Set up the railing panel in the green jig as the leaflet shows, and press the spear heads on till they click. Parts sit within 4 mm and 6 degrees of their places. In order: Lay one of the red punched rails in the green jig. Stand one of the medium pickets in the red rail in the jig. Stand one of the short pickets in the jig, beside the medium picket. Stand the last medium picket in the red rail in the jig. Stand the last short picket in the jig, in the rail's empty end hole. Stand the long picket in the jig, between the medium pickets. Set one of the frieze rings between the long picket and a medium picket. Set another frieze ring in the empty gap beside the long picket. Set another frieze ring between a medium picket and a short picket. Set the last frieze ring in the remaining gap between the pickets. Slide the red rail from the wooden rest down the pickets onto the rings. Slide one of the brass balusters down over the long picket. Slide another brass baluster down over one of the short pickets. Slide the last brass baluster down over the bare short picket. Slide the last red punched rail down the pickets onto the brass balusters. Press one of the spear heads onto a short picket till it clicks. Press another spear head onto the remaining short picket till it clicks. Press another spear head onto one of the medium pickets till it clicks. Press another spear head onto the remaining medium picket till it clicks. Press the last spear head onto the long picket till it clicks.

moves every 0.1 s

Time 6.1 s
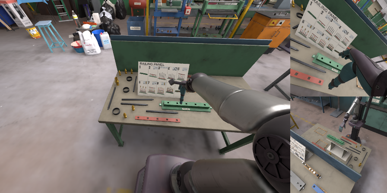C549 R556624359500600500518500598096t515488623i521606624m504606625r487607622l472604602e544529255 E510550

R501500499
Rm500498500
Ri498500500m500481499r500489501l500498501
R500499499i496500500m500456485r500458494l502476507
Ri495500500m502446462r502437467l506446496
Rm502460457r503451448l507440468
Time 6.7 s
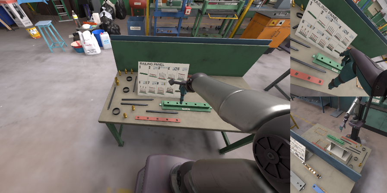C549 R556624359500600500518500598080t515488623i517606624m504560608r488561612l474575609e544529255 E510550

Ri498500500m502484470l505463455
Rl501490466
Rm500499494l500500486
Rt500501500i500499500m500500496r500501495l500501494
R500502500t500512501i500489501m500500497
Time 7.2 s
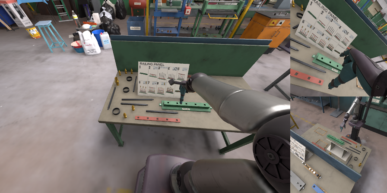C549 R556623359500600500518500598070t515489623i515604624m506544575r490540568l478538561e544529255 E510550

R498506500500499501500t500515501i500487501
R495514501499498502500t500513499i500485495r500500499
R491524502498497504500t500511493i500486487
R485536503497497506500t501513484i501487484
R480546503497497508500t501510485i501490489
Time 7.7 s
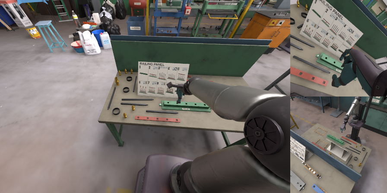C549 R552633360495600497515504599033t516513613i516578610m506544575r490540566l479539560e545529260 E510550

R476554501497497509500t500509490i500497495
R473558498498497510500t500503496i500498499
R470561494499496511500t500504498i500498499
R468560489501497511500i500497499m500500499
R467557485504498510500t500507499i501493498m500500497r500500497l500501498
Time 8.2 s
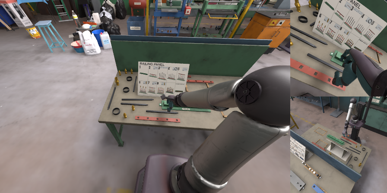C549 R541656359482598494509508599024t516520606i516574607m506544574r490540566l479539560e555534280 E510550

R466552481506498509500t500501500i500498500m500500499r500500499l500500499
R467543481507499508500t501505499i501495499m500500498r500500498l501500498
R471535482507499507500t500497500i499503501m500500502r500500502l501500501
R477525486506500506500
R485517489505500504500
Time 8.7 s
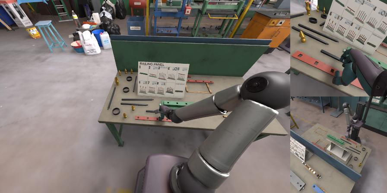C549 R526675352471596502507500600022t516521606i517572607m506544574r490540566l479539559e579549297 E510550

R491510493503501503500i500502500
Ri500501500
hold
hold
hold
hold
hold
R501499499
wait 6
R500503499
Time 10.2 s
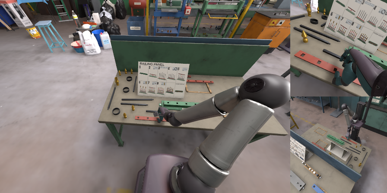C549 R525677351469595504508498600024t516520606i517573607m506544574r490540566l479539559e582554301 E510550

R499508498
R499516498
R499522498
R499524498
R500522499
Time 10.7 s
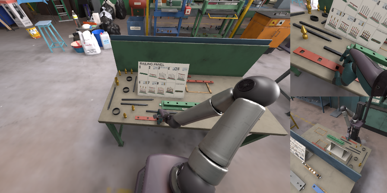C549 R524684350469595504508498600024t516520606i517573607m506544574r490540566l479539559e585561307 E510550

R500516499
R500511499
R500506499
Rt500500501
hold
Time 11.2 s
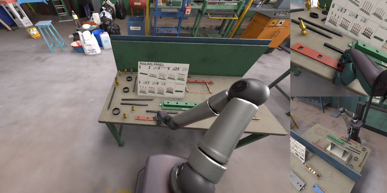C549 R524688350469595504508498600023t517521605i517573607m506544574r490540566l479539559e587566311 E510550

hold
R499502499501500500500t500504501i500495500
hold
Ri501495500
Rt500503501i500501500
Rt500503501i500501500
Rt500503501
Rt499502500i500495499m500500499r500500499
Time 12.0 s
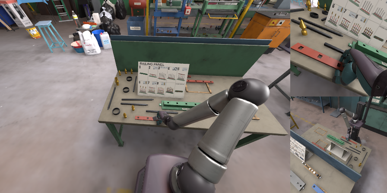C549 R524688350469595504508498600018t518524606i517571608m506544574r490540566l479539559e587566311 E510550

Rt500511497i502486495m500500497r500500497l500500498
Rt501519493i504480490
Rt501520493i504480489m500500497r500500497l500500497
Rt501522491i504478488m500500497r500500497
Rm500500497r500500497l501501498
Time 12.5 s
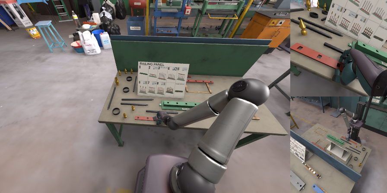C549 R524688350469595504508498600014t519527605i519568607m506544570r490540562l479539556e587566311 E510550

R499501500m500500497r500500497l501501498
Rm500500497r500500497l500501498
hold
Rt500521490m500500497r500501497l500500498
hold
R498497500m500501497l500501498
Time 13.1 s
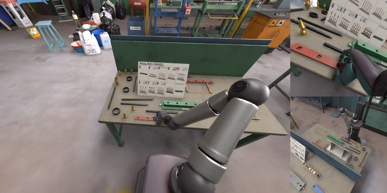C549 R525688350469595504508498600014t519527606i520567608m506544565r491541557l479541553e587566311 E510550

R498491500r499501499
R498481499
R498472499
R500471499501500499500t503522488r500501499
R500476500
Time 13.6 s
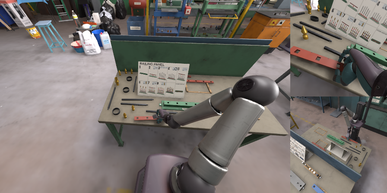C549 R524682350469595505508498600014t517527607i521567608m506545563r490542556l478542551e583558305 E510550

R500485499
hold
R501496499
hold
hold
Rt503522488m499495501
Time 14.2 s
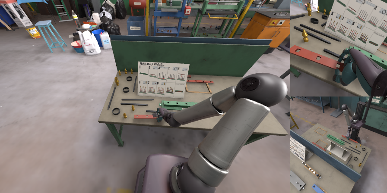C549 R524678350470595505508497600014t518527607i521567608m506545563r490543556l478542551e581555302 E510550

hold
hold
hold
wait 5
R504496500
R508495503
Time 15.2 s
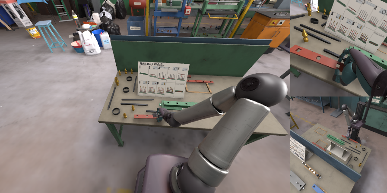C549 R524678350470595505508497600011t519527607i521567608m505540564r490543556l478542551e582554302 E510550

R517491507
R525488511500500501500
R535484517499501501500
R544481522
R551478526499501501500
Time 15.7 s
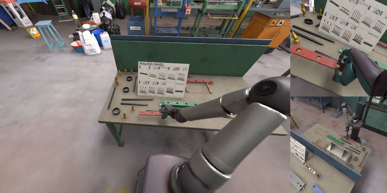C549 R533674355469595505508498600011t519527607i521567608m505540564r490543556l478542551e586551294 E510550

R557477529499501501500
R560476531498501500500
R560477531498501500500
R560479531498502500500
R560484530
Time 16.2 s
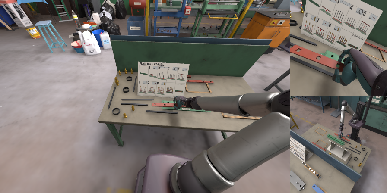C549 R557665368469595503510501600011t519527607i521567608m505540564r490543556l478542551e592550284 E510550

R559491527499502500500
R555500524
R548510518500502501500
R539517514
R528522509501501501500
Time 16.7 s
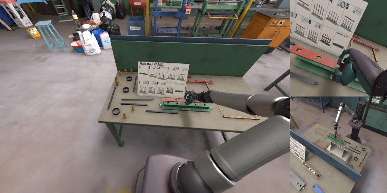C549 R582666379468595502512502599011t519527607i521567608m505540564r490543556l478542551e601559284 E510550

R519523505501500501500
R510521502
R504516500
R501510500
R500506499
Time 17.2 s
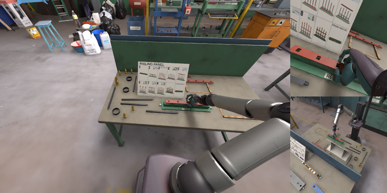C549 R587675381467594503512502599011t519527607i521567608m505540564r490543556l478542551e607567286 E510550

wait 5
R499497500
hold
hold
R499497499
hold
hold
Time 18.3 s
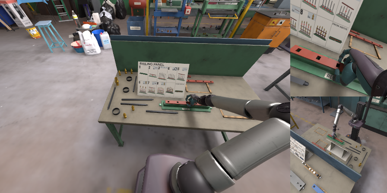C549 R587676381467594503512502599011t519527607i521567608m505540564r490543556l478542551e608568287 E510550

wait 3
R500498500
R499499500
R499501500499500501500
R499503500
R499503499
R499503499
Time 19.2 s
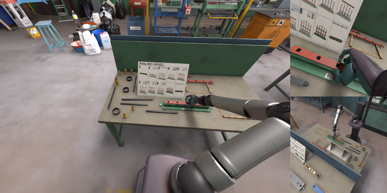C549 R587678381466594502512503599011t519527607i521567608m505540564r490543556l478542551e608569288 E510550

hold
R499501499
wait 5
R499499499
R499497499
hold
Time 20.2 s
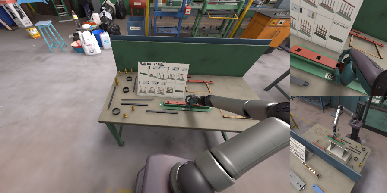C549 R586678381466594502512503599011t519527607i521567608m505540564r490543556l478542551e608569288 E510550

R499497498
R499498498
R500499499
R500500499
R500501499
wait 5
Rt498492508i500499500
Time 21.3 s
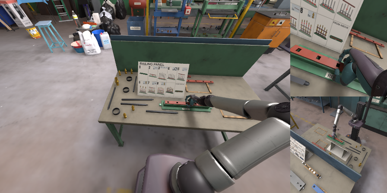C549 R586678381466594502512503599012t519527607i521567608m505540564r490543556l478542551e608569288 E510550

Rt489487509
R500501499t488486509
R499506498t487483507
Rt488481506
Rt488480505i500501500
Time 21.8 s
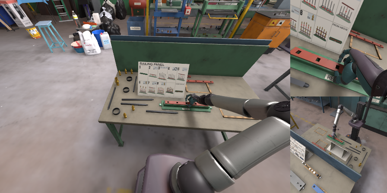C549 R587676382466594502513502599016t515522614i521566608m505540564r490543556l478542551e608568289 E510550

R500510495500499500500
Rt489484504
Rt490488503
Rt491492503
Rt496499502
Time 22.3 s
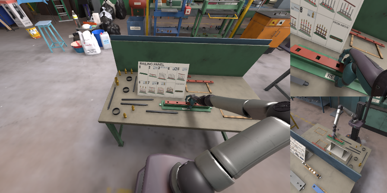C549 R586678381466594501512503599028t506510618i521567607m505540564r490543556l478542551e608569288 E510550

Rt502500502i500500501
Rt504499502
Rt506502499i495509500m501504511r500498507l501498506
R499501498t508506490i494512500
Rt506506487i494513500m501503508
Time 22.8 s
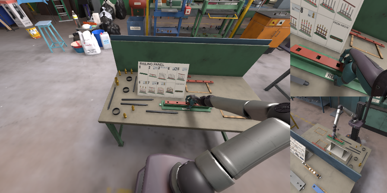C549 R586678381466594502512502599029t511512619i519570607m506542570r490541560l479540555e609570288 E510550

Ri495510500r500500502
Rt501501495i499500500r500500502l500500502
Ri500496500r500500503
Rr500500503l500500502
Ri500498500r500500504
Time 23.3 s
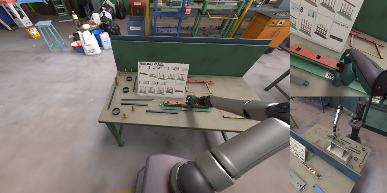C549 R586678381466594502512502599028t516517607i516578607m506544574r490540564l479540559e609570288 E510550

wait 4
R499498499
R499494499
R499488499501501500500
R498481499503502501500r500500499
R496474499507505501500
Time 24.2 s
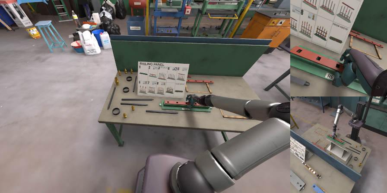C549 R586675381466594503513501599028t516518607i516577607m506544574r490540568l479540560e608568286 E510550

R493470499511508502500
R485468500514513502500r500500499
R476468500516517502500
R464471501515523502500e486482497
R454476501512527502500e470475516
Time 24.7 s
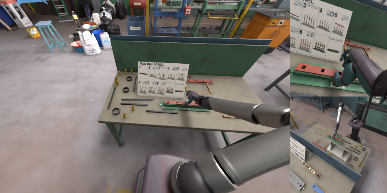C549 R580663382466591525529485595028t516518607i516577607m506544574r490540566l479540560e607562279 E510550

R444482500505530502500e447466535
R438488499498530502500e428462545
R437495497490529502500e420466545
R437500497485527501500e425477541
R439505497481524501500e438491538
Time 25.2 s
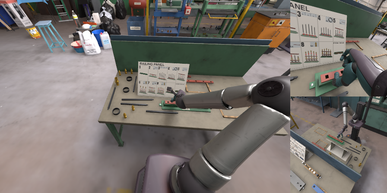C549 R555658383479591537569487571028t516518607i516577607m506544574r490540566l479540560e581549295 E510550

R440508498479521500500e453504538
R446510498478517500500
R454511499479512500500
R466509500483507499500
R478507501488504499500
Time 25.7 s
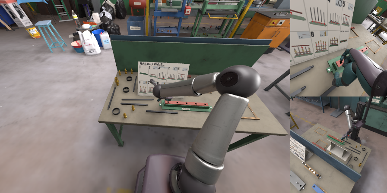C549 R534662381486598513584505554028t516518607i516577607m506544574r490540566l479540560e567553309 E510550

R488503500493502499500
R495501500
hold
hold
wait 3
R502500499
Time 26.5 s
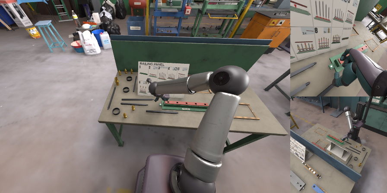C549 R531663382487599507585507552028t516518607i516577607m506544574r490540566l479540560e565555312 E510550

hold
hold
R501499499
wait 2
B500501500
B501508500
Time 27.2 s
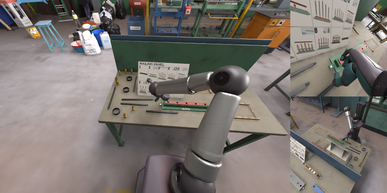C549 R531663382487599507585507552028t516518607i516577607m506544574r490540566l479540560e565555312 E510550

B503519500
B505532500
B506544500
B508553500
B509560500
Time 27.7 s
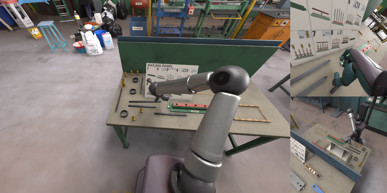C549 R531663382487599507585507552028t516518607i516577607m506544574r490540566l479540560e568555312 E510550

B509564500
B509566500
B510566500
B509563500
B508558500
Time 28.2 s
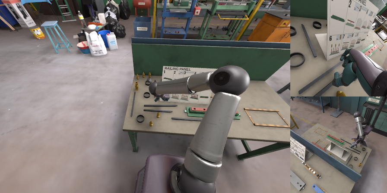C549 R531663382487599507585507552028t516518607i516577607m506544574r490540566l479540560e565555312 E510550

B507550501
B506540501
B504529500
B503517500
hold
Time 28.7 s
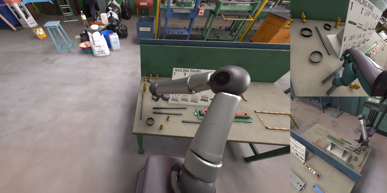C549 R532663381487599507585507552028t516518607i516577607m506544574r490540566l479540560e566555312 E510550

hold
hold
hold
hold
hold
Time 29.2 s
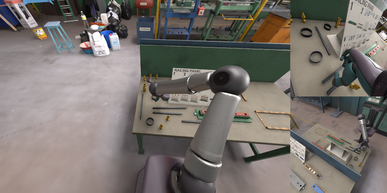C549 R531663382487599507585507552028t516518607i516577607m506544574r490540566l479540560e565555312 E510550

hold
R497500499500502501500
R491502499499505501500
R481505500497510501500
R471508502494515501500
R459512502493522500500
